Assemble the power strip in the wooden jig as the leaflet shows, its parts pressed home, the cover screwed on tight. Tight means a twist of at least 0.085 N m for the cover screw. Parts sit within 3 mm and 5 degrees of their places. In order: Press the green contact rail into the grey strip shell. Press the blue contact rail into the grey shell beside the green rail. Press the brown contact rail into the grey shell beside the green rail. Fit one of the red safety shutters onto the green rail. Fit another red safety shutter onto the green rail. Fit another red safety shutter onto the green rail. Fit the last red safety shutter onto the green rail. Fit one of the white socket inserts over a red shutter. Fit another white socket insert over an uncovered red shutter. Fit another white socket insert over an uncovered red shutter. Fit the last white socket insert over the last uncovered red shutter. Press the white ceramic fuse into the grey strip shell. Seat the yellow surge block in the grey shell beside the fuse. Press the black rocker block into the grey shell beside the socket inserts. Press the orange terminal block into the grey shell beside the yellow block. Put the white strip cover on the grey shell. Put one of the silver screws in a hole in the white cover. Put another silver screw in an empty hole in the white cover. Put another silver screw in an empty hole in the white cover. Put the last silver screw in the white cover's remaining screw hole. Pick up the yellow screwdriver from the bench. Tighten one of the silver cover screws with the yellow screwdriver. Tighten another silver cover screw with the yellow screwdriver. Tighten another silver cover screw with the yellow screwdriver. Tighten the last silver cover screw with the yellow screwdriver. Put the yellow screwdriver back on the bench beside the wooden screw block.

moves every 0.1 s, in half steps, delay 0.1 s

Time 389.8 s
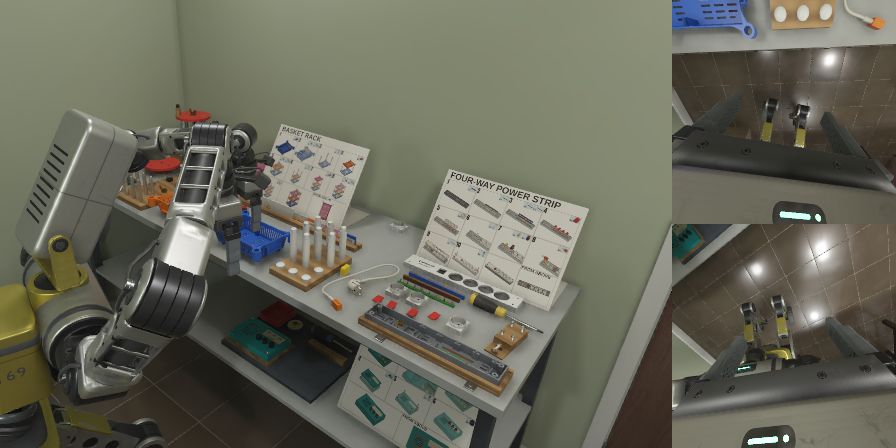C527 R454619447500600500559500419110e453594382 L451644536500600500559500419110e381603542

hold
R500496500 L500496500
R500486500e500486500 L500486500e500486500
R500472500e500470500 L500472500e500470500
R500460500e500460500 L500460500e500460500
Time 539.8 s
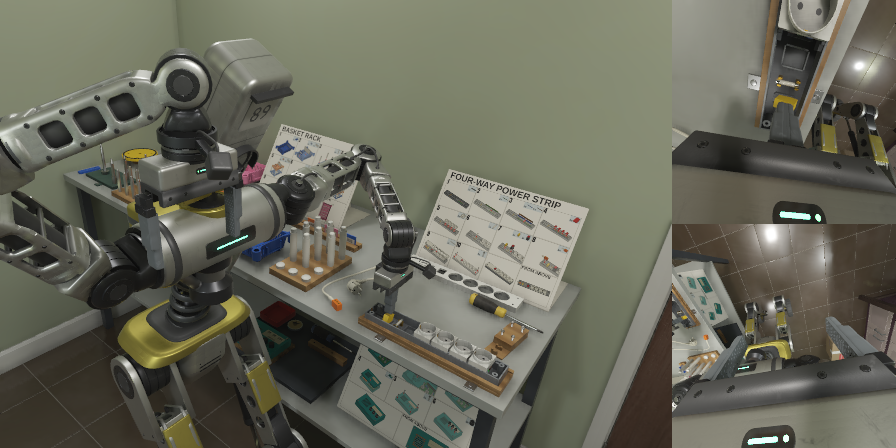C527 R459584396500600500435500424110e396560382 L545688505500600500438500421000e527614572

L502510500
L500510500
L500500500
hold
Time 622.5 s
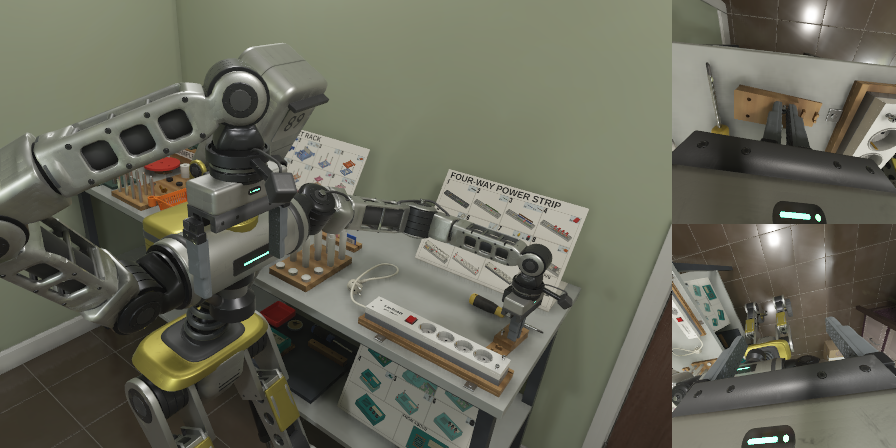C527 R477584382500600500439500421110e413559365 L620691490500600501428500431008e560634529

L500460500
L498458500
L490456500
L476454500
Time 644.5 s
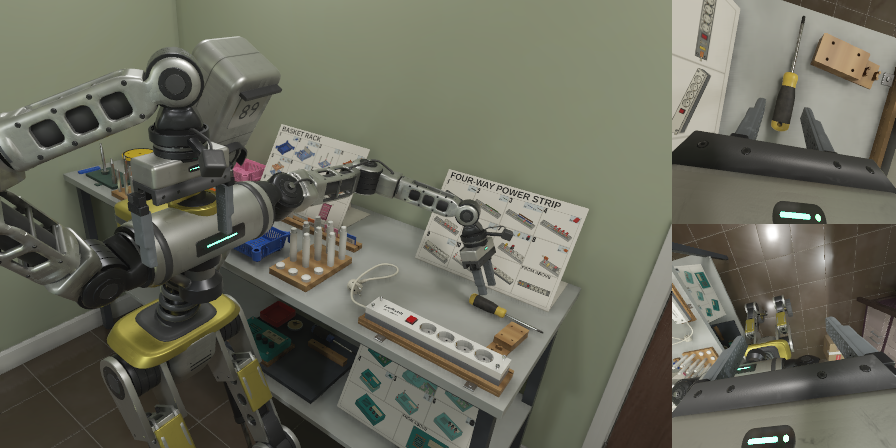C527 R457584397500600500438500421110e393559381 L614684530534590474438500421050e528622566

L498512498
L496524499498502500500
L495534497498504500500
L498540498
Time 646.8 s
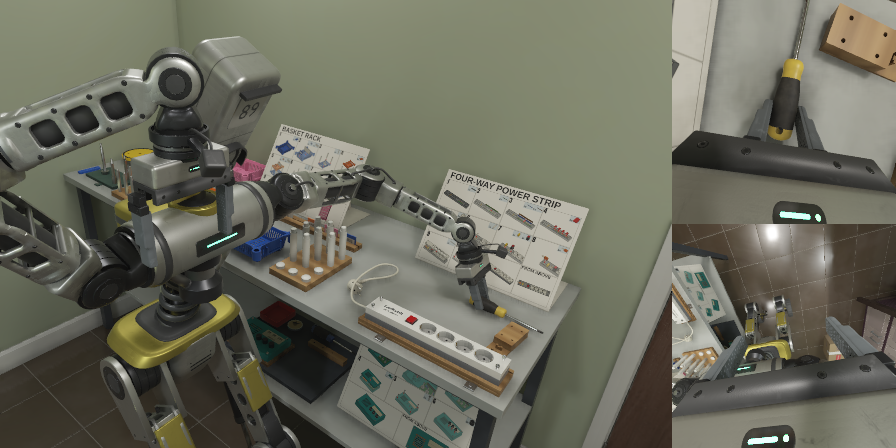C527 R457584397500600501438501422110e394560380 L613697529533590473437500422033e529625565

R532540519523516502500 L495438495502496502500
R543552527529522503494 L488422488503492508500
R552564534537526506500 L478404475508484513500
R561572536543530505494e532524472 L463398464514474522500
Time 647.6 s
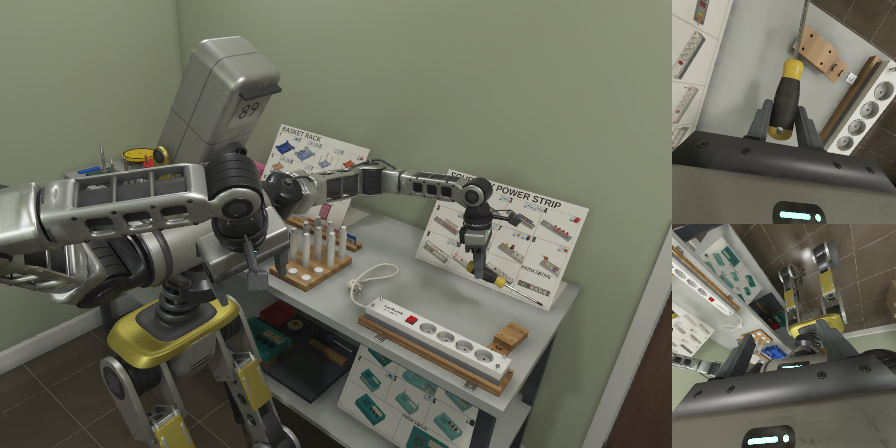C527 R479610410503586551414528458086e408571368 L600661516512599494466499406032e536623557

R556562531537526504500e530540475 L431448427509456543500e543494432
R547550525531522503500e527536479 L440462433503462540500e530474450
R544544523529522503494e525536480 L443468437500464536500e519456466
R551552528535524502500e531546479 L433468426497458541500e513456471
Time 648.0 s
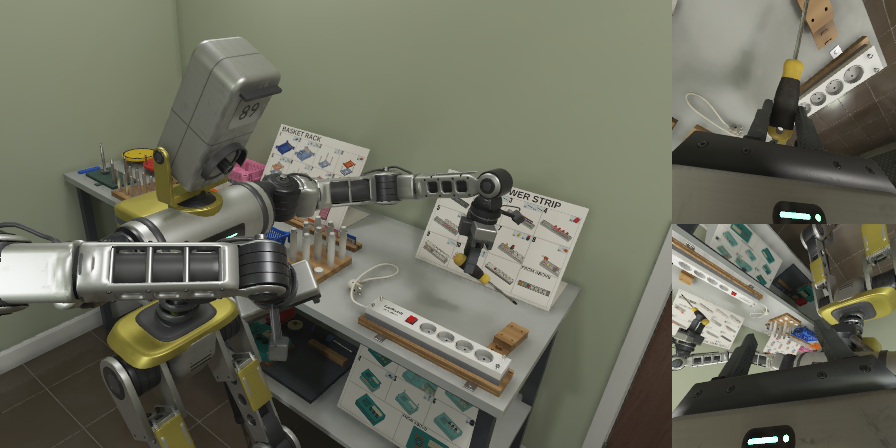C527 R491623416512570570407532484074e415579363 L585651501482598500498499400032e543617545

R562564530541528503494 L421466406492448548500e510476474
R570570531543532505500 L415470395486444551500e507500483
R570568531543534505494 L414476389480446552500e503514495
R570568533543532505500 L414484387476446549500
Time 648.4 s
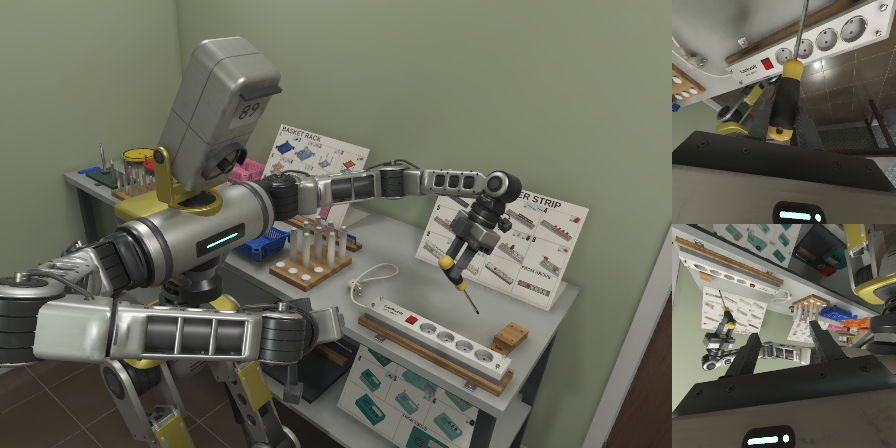C527 R505637423527547584406529514062e424594358 L568644481453586481536499407032e545616542

R570568531545532505494 L418490384473448543500
R571570526545534505500 L420502388470452538500
R569568525543532505496 L425512393471456531500
R563562524539530506500 L436520409476466524500
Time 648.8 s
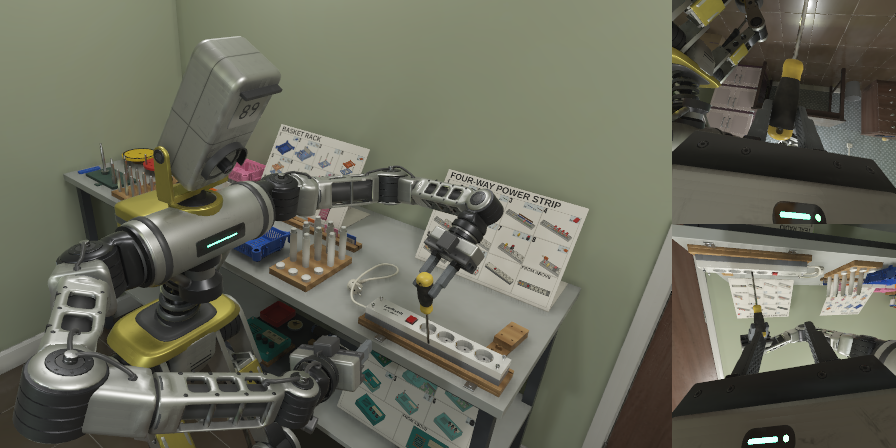C527 R520652429547519586412516544052e432620357 L550644457443563447567499426032e542621547

R554552519533526505500 L449528425482476515500e495516507
R540538511525518502500 L465528447489486508500
R528524508516512499500 L478524467492494503500
R515512506508508501500 L489516484
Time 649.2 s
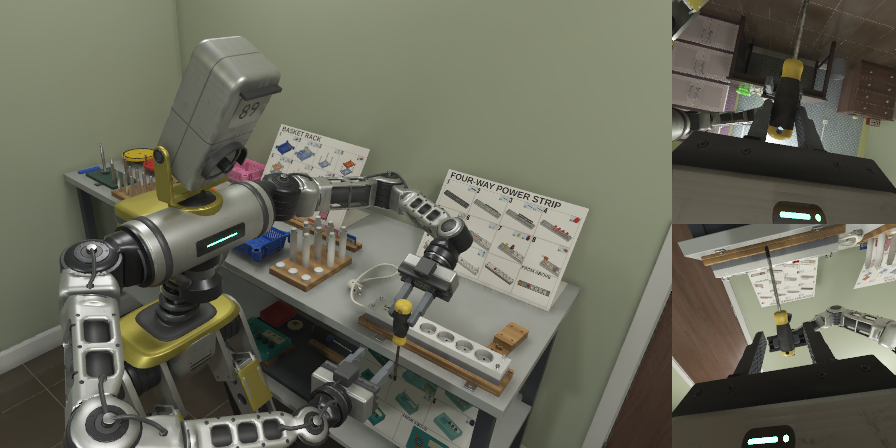C527 R531662432560502580420501560052e435639362 L539649443446551433578500437032e542624547

hold
R500500500
hold
hold
R506498509 L500500500
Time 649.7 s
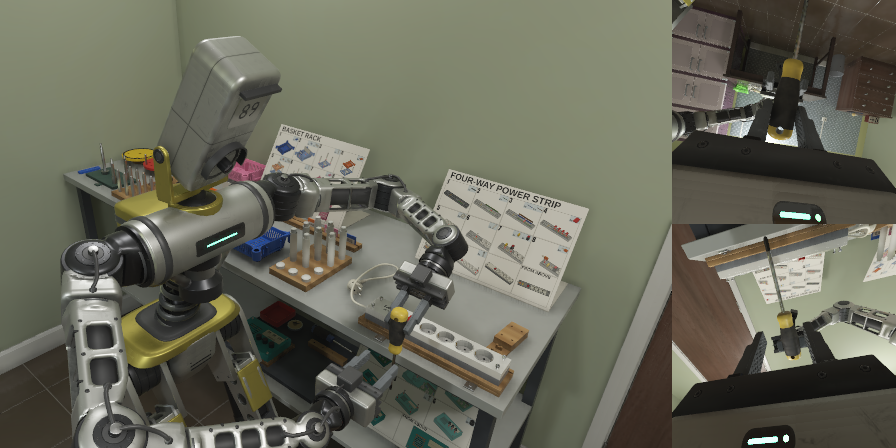C527 R532663433562500579421500562052e435640362 L539650442446550432578499438032e542625547

R514498522
R524500534
R529500542500502498500e536508522
R532498543
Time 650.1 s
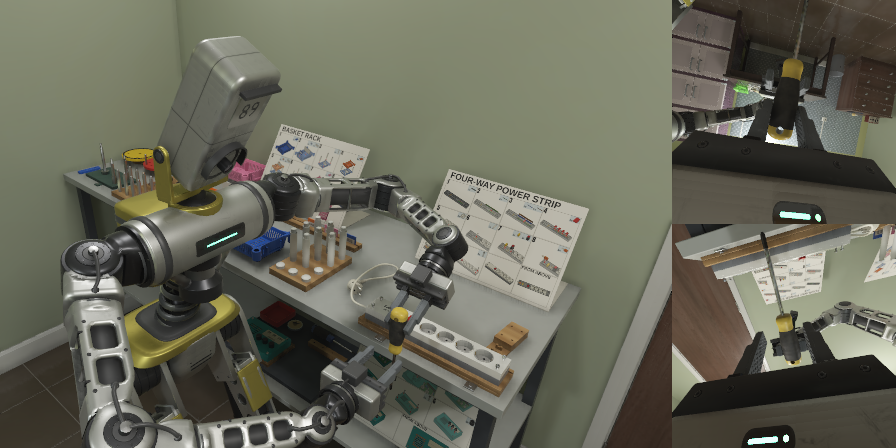C527 R536663438562500579421500562052e441641365 L539650442446550432578499438032e542625547

R529498542
R524500532
R516500522
R508500511
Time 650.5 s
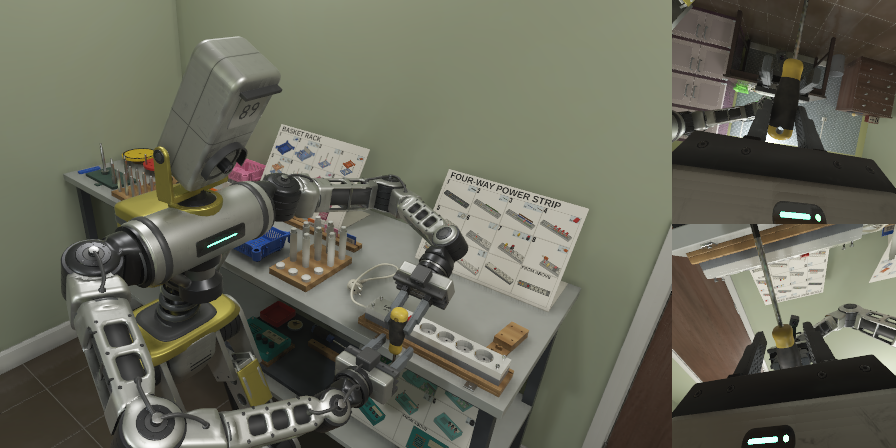C527 R542663446562500578422501562052e447643370 L539650442446550432578499438032e542625547

hold
hold
R500500500502500500460
R500500500502500500460
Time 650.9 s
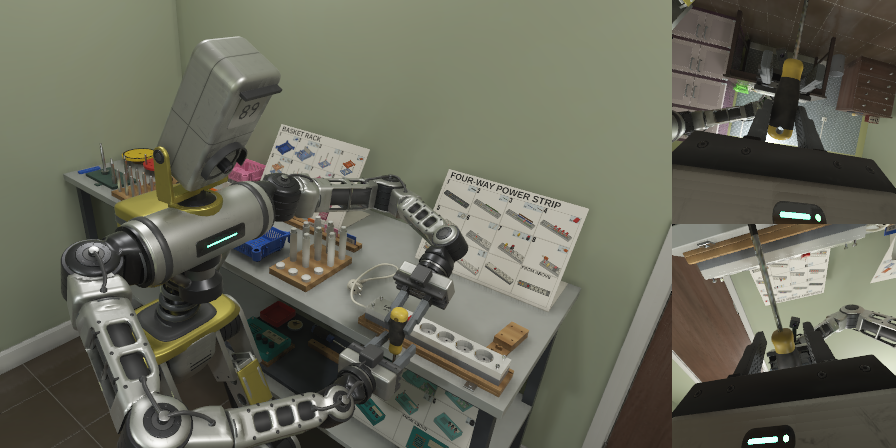C527 R542663447562500578422501562052e447643370 L539650442446550432578499438032e542625546

R500500500500500500460
R498500500500500500490 L500500500500498500500
R498500500500500500490
R500500500500500500490
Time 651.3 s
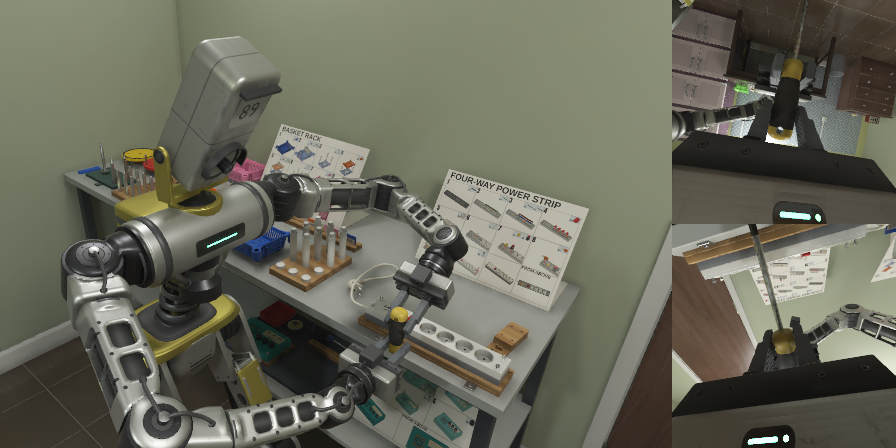C527 R542663447562499578422500562027e447644370 L538650442446550432578500438032e542625547

hold
hold
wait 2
L500500500500500500514
hold
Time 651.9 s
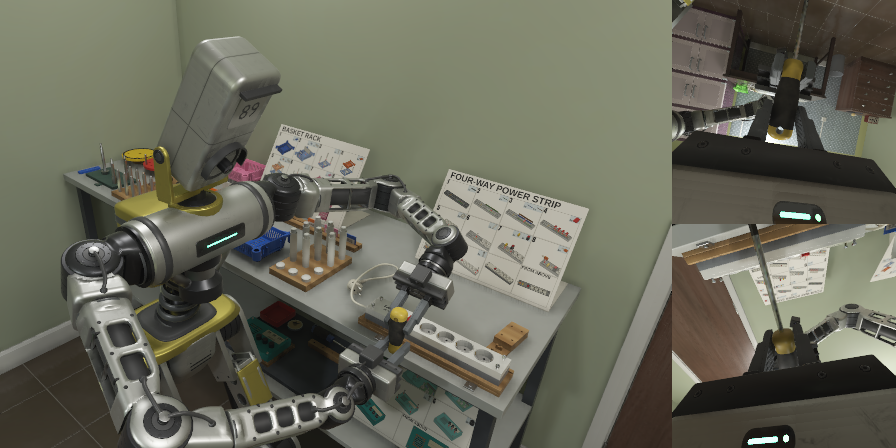C527 R542663447562499578422500562027e447643370 L538650442446550432578500438032e542625547

hold
hold
L500502500505500495500
L500504500512500490500
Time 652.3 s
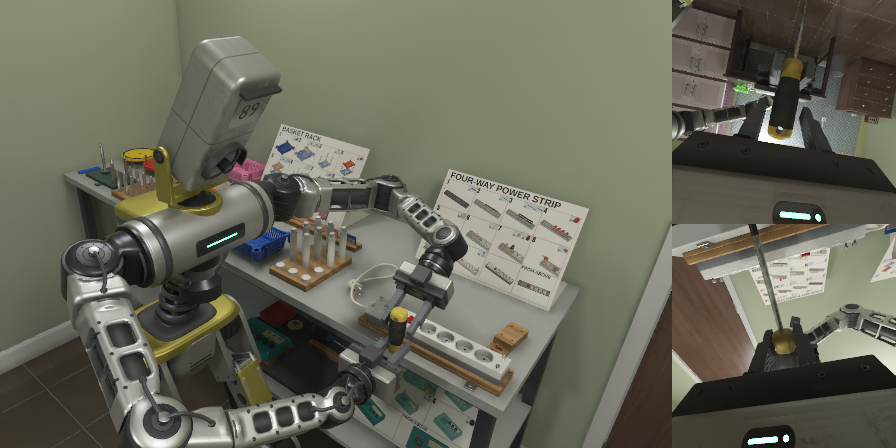C527 R542663447562500578422500562027e447644370 L538651442446550432578500438046e542625546

L498506498522500484500
L498508500532500476500
L500510502541500467500
L501512504548500461500
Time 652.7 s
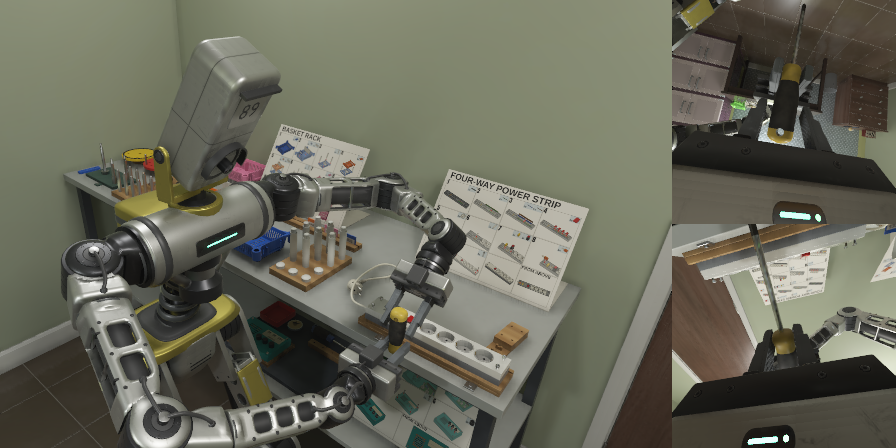C527 R542663447562500578422500562027e447644370 L538652442455570444578500438046e545620541

Re500500500 L503510506552500459500e524454435
L505506505554500458500e520446428
L505504507550498461500
L503502506543498464500
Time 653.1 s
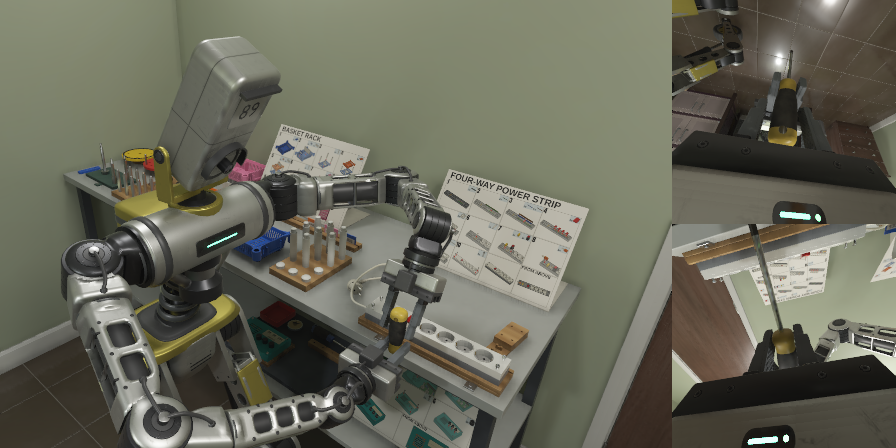C527 R542663447562499578422500562027e447644370 L539654443482595476578499437046e549610526

R500498500 L503502506534500472500
L501500504523500482500
L500500502515500491500
hold
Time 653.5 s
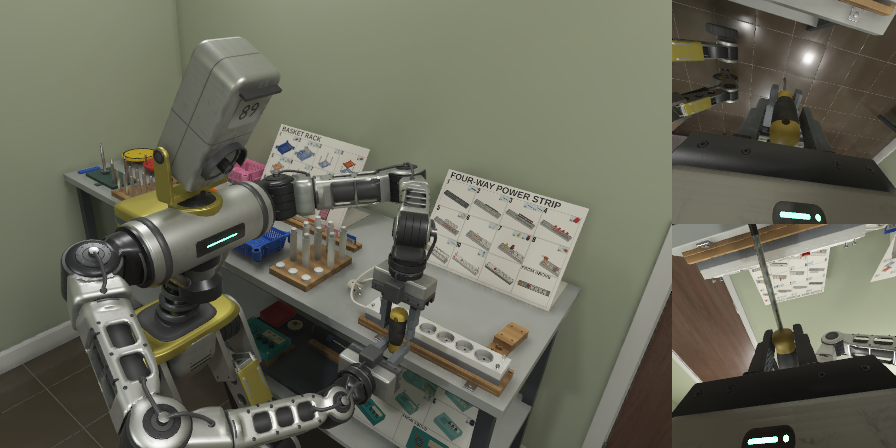C527 R542663447562500578422500562027e447643370 L539654444500600498578499438046e549606516

L500502500500500500460
L500502500500500500460
L500500500500500500460
L498500500500502500490
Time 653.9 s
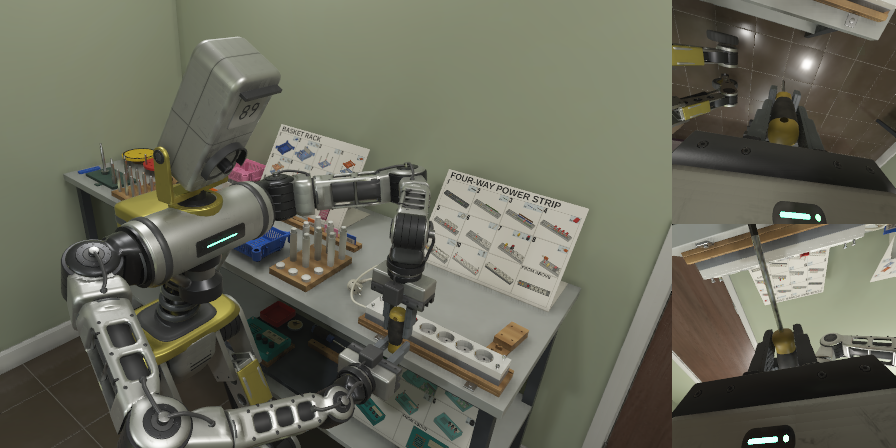C527 R542663447562499578422500562027e447644370 L540654444501600499578499438033e549606516

L498500500500502500490
L498500500500500500490
R500500498500500500500
hold
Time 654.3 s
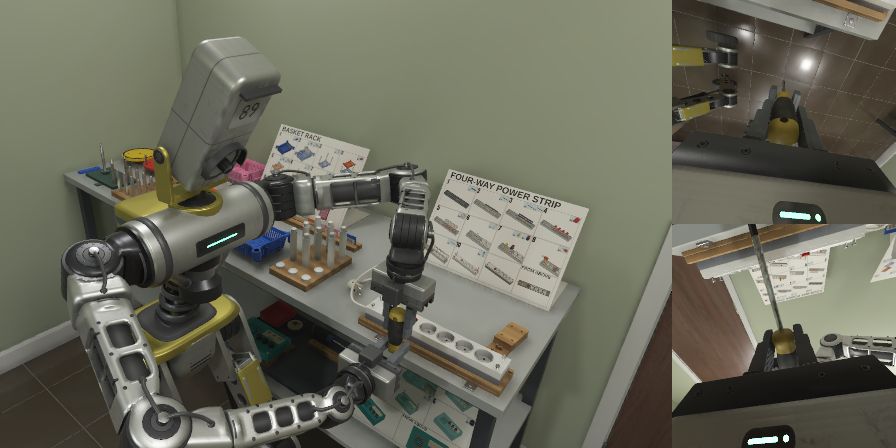C527 R542663447562500578422501562027e447644370 L540654444501600499578498437033e549606516

hold
hold
hold
R502500500500500500524
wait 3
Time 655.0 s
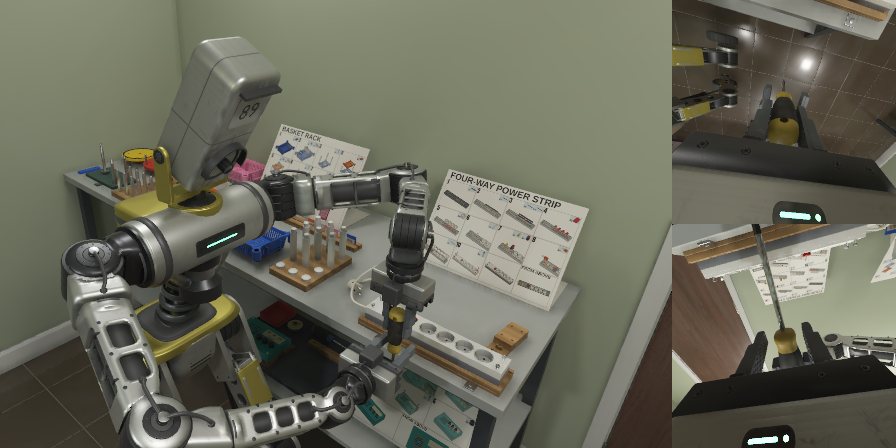C527 R542663447562500578422501562051e447643370 L539654444501600499578499437033e549606516

R493500495
R485500482
R474500466
R464500455
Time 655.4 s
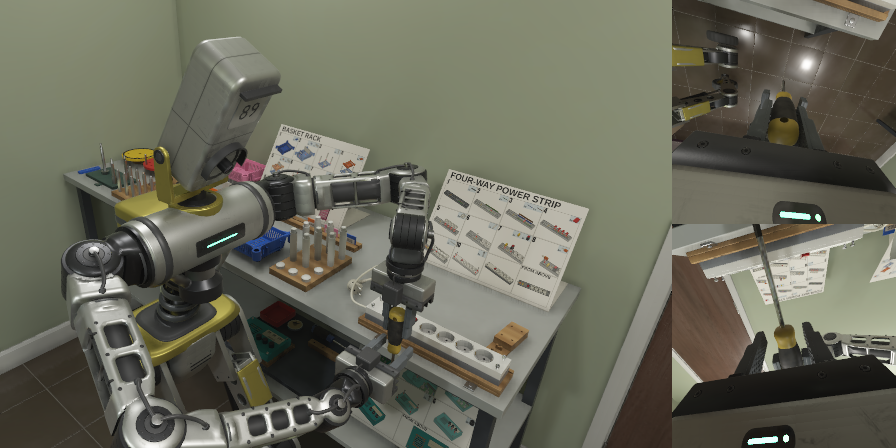C527 R539663443562500578422501562051e443643368 L540654444501600499578498437033e549606516

R464500455
R474500464500500500500
R484500478
hold
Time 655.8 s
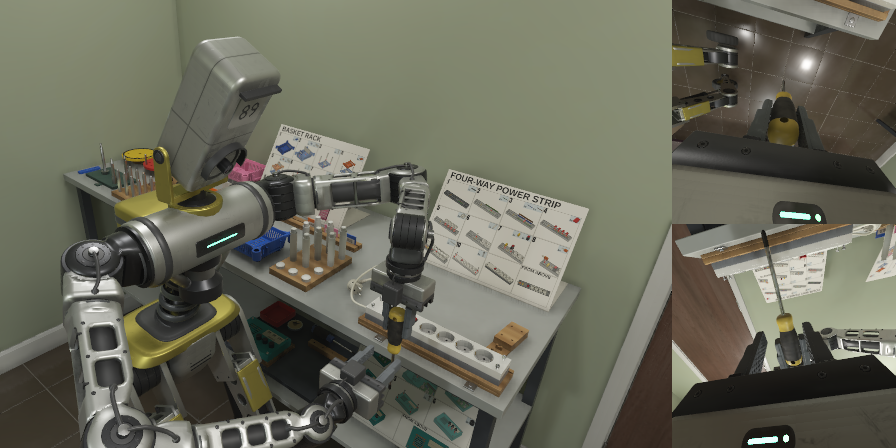C527 R533663435563500578422501563051e436641363 L539654444501600499578498437033e549606516

hold
hold
hold
L499494518
L498490539500498502500
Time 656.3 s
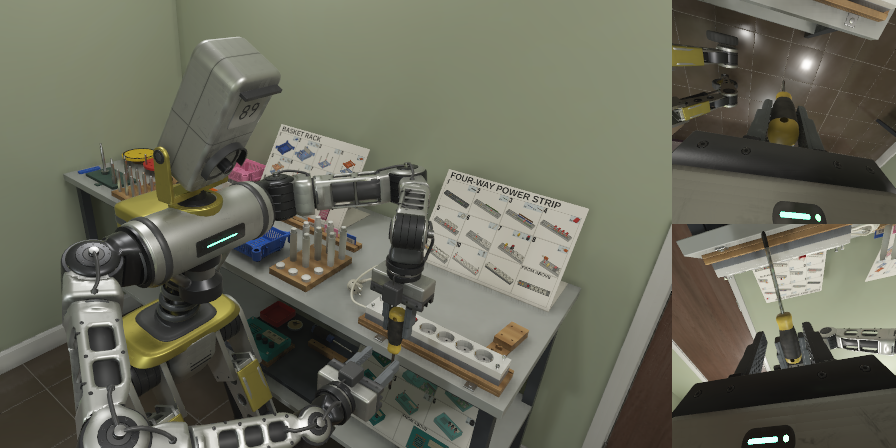C527 R533663435563500578422501563051e436641363 L539654444501600499578498437033e549606517

L499482565500492502500
L498476585500486500500
L497474600500480500500
L496474606502478502500
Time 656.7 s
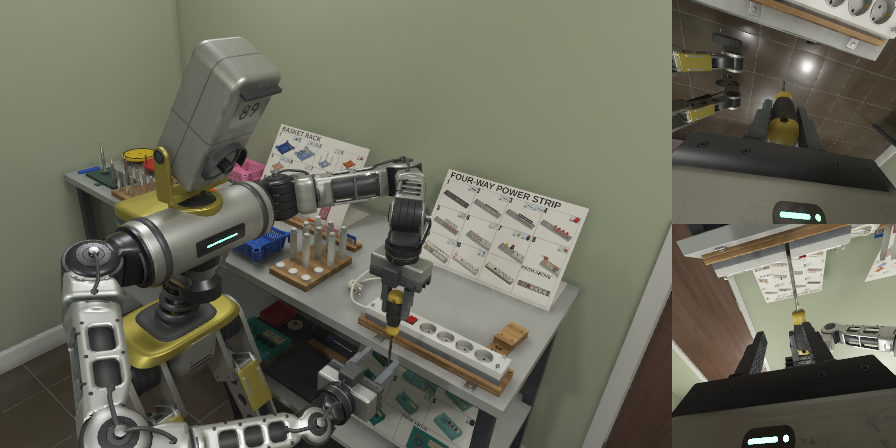C527 R533663435562500578422501562051e436641363 L539650460501600498583498444033e546606535

L498476608502476502500
L498478610502474502500
L497480612502474502500
L496482610502476502500
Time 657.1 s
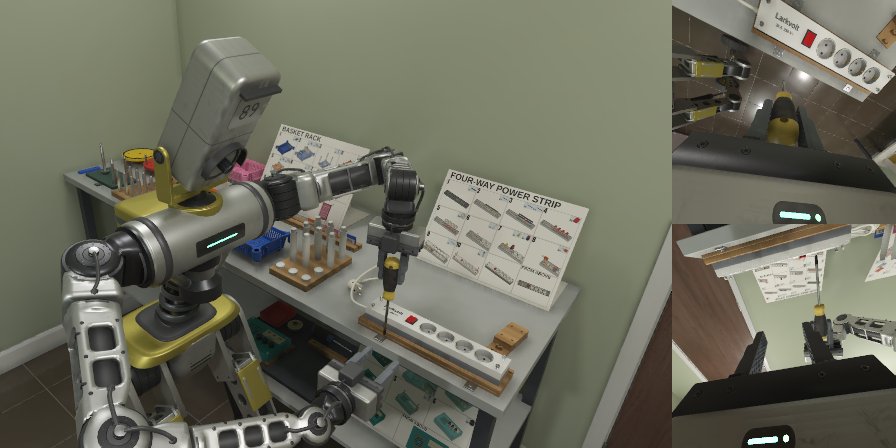C527 R533663435562500578422501562051e436641363 L539645484500600499592499460033e536609556

L497488604502480502500
L498494594502484502500
L498498571500490500500
L500502547500496500500
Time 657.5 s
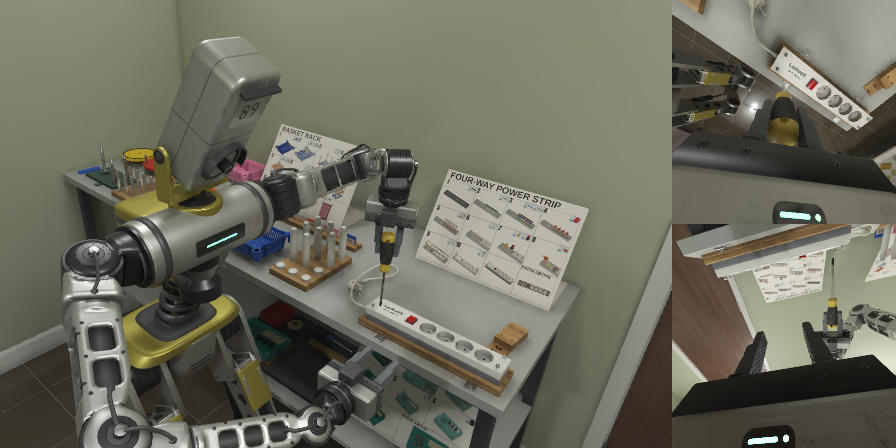C527 R533663435562500578422501562051e436641363 L539643505500600500596500473033e523615572

L502502522
hold
L500500500
hold
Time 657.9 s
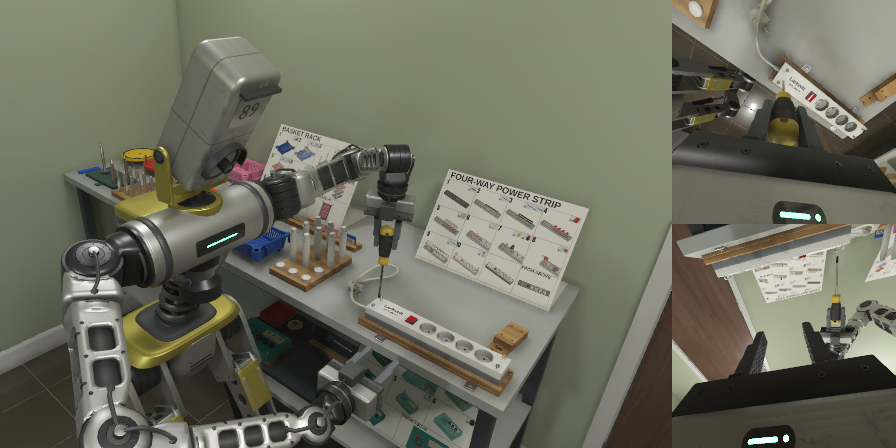C527 R533663435563500578422501563051e436641363 L539643509500600500596500474033e521616573

hold
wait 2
L491502493
L480506489
L482506491500502500500
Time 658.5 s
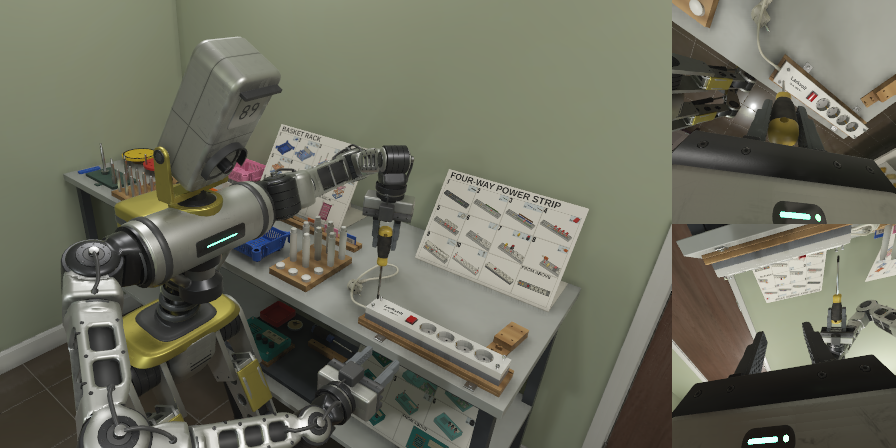C527 R533663435563500578422501563051e436641363 L537644508500600500597500474033e521616573

L489504494
L495504497
L498508498
L500512500
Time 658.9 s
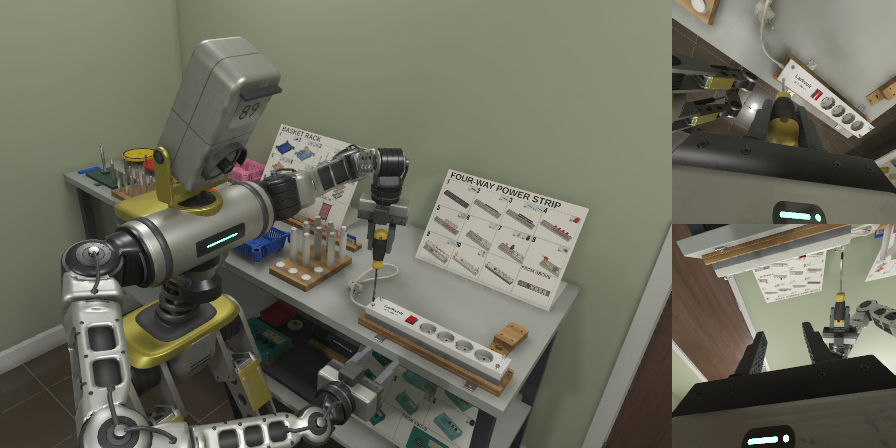C527 R533663435563500578422501563051e436641363 L535645507500600500596500473033e521616573

L500512500
hold
hold
L500504500500546500500
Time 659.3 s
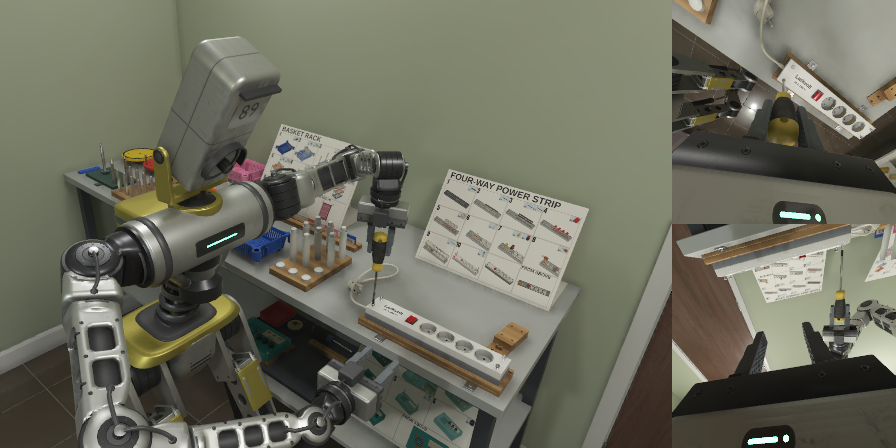C527 R533663435563500578422501563051e436641363 L535647507500600500596500473033e520616574

L500504500500590500500
L500504500500606500500
L500504500500608500500
L500504500500610500500
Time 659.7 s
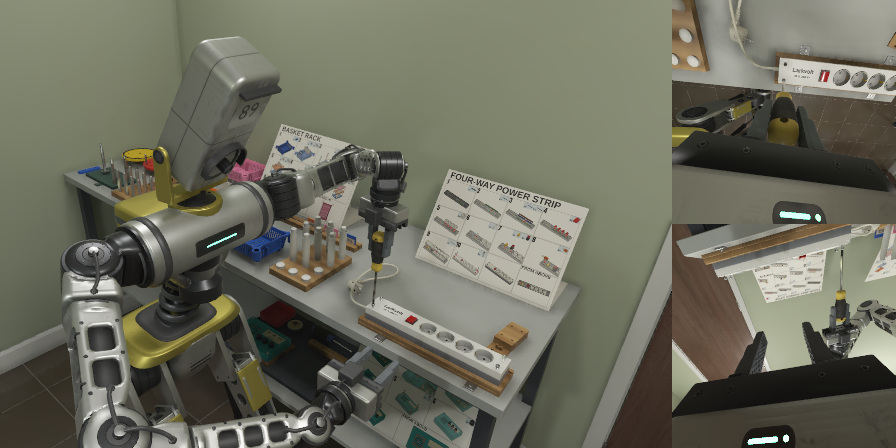C527 R533663435563500578422501563051e436641363 L535647507500600500554500416033e520616574

R500500500 L500502502500608500500
L500502502500608500500
L500502500502608500500
L500502500502608500500
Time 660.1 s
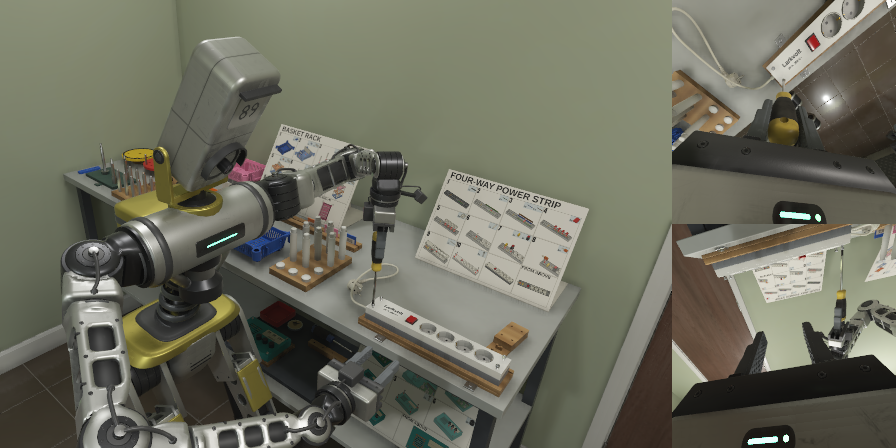C527 R533663435563500578422501563051e436641363 L535647507500600499476499403033e520616574

Re500498500 L500502502502608500500e504506497
L500502502502608500500
L500502502502608500500
L500502502502608500500
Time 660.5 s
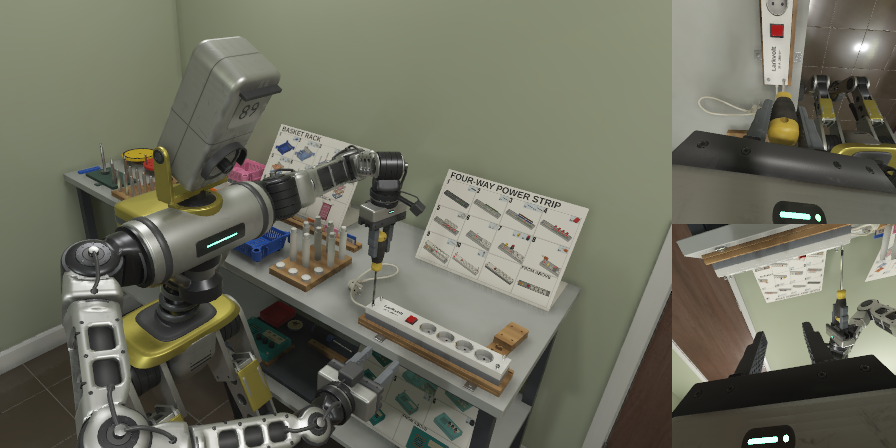C527 R533663435563500578422501563051e436641363 L535647507500600499413499451033e520617574

L500502502502606500500
L500502502502606500500
L500502502502608500500
L500502502502608500500
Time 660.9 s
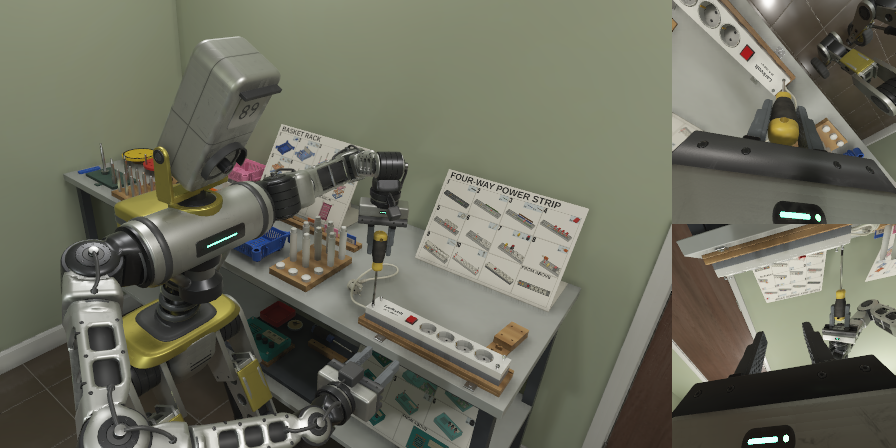C527 R533663435563500578422501563051e436641363 L535647507499600499404500529033e520616574

L500502502502608500500
L500502502502608500500
L500502502502608498500
L500502502502608498500
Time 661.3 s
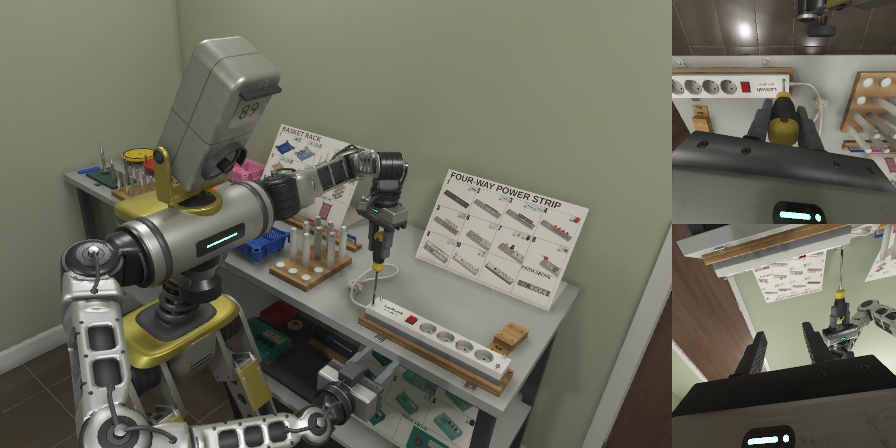C527 R533663435563500578422501563051e436641363 L535647507500600499456500590033e520616574

Re500498500 L502502502502608500500e504506497
L502502502502608500500
L502502502500606500500
L500502502500606498500
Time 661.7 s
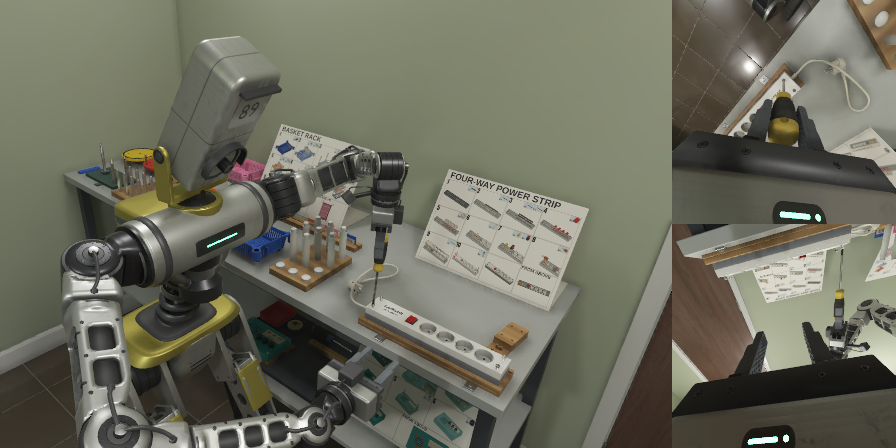C527 R533663435563500578422501563051e436641363 L535647507499600500534501594033e520617574

L500502500500600498500
L500502500502564500500
hold
hold
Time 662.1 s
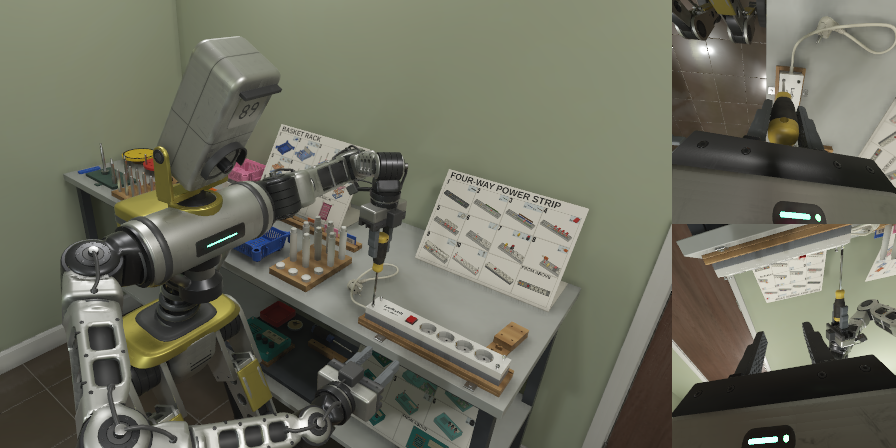C527 R533663435563500578422501563051e436641363 L535647507500600500574500567033e520617574

L500502502500500500500
hold
hold
L500496500500492500500
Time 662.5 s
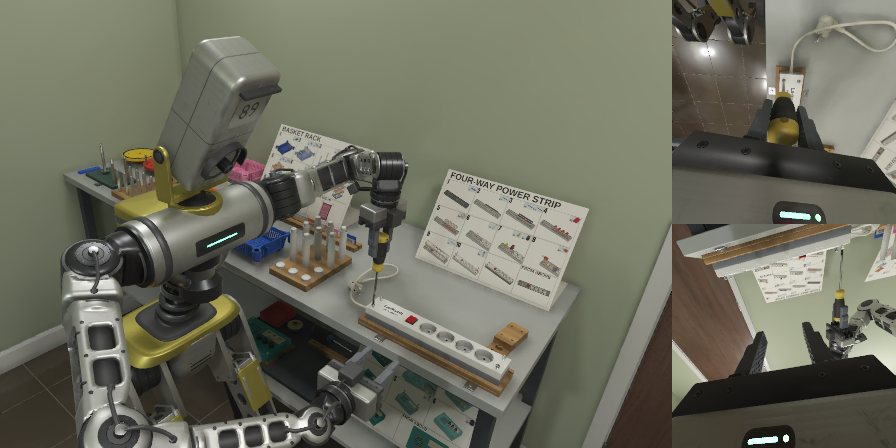C527 R533663435563500578422501563051e436641363 L535647508500600500574501567033e520617574

L500490500502480500500
L500490500502446500500
L500494500500414500500
L500498500500398500500
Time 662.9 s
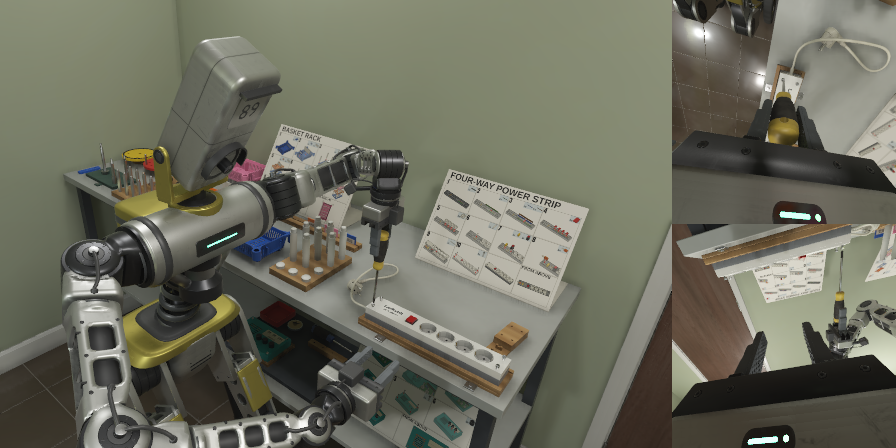C527 R533663435563500578422501563051e436641363 L535646508500600500544500590033e521616573

L500500500500394500500
L500500498500394498500
L500500500500396498500
L500500500500396500500
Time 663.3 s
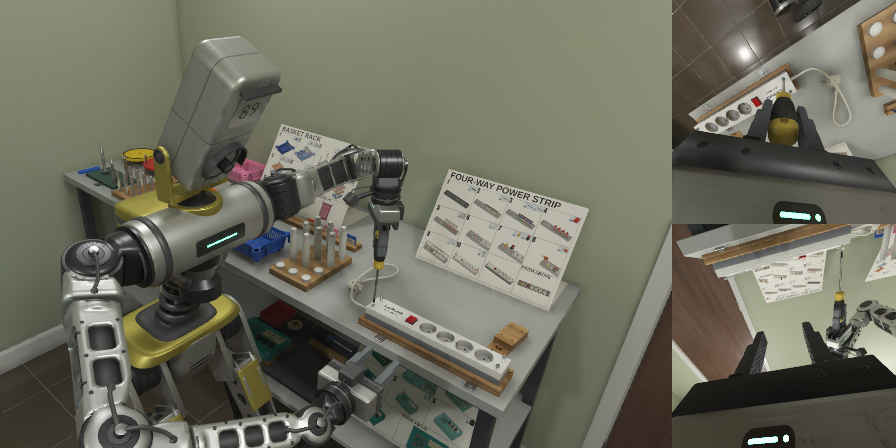C527 R533663435563500578422501563051e436641363 L535646508500600500467500594033e520616574

L500500500500394502500
L498498500500394500500
L498498500500394500500e502504500
L500500500500394500500
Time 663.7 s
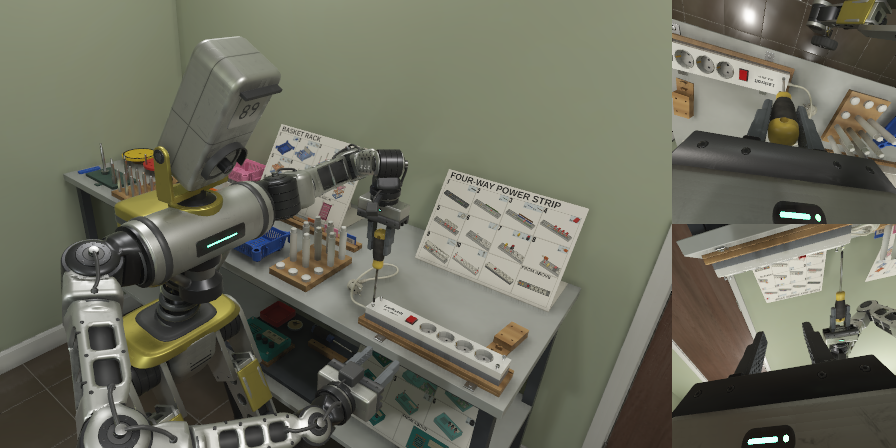C527 R533663435563500578422501563051e436641363 L535646508500600500409500542033e520616574

L502500500500394500500
L500500498500394500500
L500500498500394500500
L500500500500396500500
